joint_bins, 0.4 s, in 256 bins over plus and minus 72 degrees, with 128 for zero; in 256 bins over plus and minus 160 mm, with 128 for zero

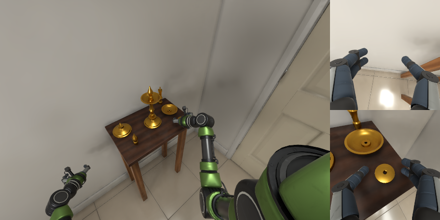R joints 22 12 105 46 -80 58, 675 -362 831, 80 -19 -57, -13 -98 15, 73, tips 0 -46 146, 12 44 147, -12 44 147. L joints 17 -4 96 52 -50 53, 621 320 680, 77 28 -58, 34 -94 0, 76, tips 0 47 146, 12 -46 147, -12 -46 147. Torso joints 466. Base. Camera 111 -30 1478, 69 -26 -67, -36 -93 0

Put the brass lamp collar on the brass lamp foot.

128 127 127 128 129 127 121 128 134 128 128 122 128 128 122 128 128 128 128 128 128 128 155 128 128 128 128 128 128 128 128 128 128 128 128 128
